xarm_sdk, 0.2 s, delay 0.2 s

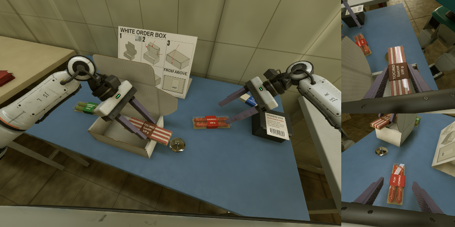R 513 -210 86, -5 68 -73, 100 8 0, 86. L 394 101 121, -19 -57 -80, -94 34 -3, 57. Base. Head 3 52. Camera 145 4 527, 62 3 -78, 5 -100 0
right.set_servo_cartesian([512.7, -210.3, 86.4, 180.0, -43.1, 94.4])
right.set_gripper_position(571)
left.set_servo_cartesian([394.4, 100.6, 120.7, -178.0, -36.8, -111.3])
left.set_gripper_position(379)
base.move(0.0, 0.0, 0.0)
head.move(2.8, 51.7)

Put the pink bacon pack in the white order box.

right.set_servo_cartesian([512.8, -210.3, 86.3, 180.0, -43.1, 94.4])
left.set_servo_cartesian([422.8, 185.1, 114.3, -179.8, -36.9, -106.3])
left.set_gripper_position(312)
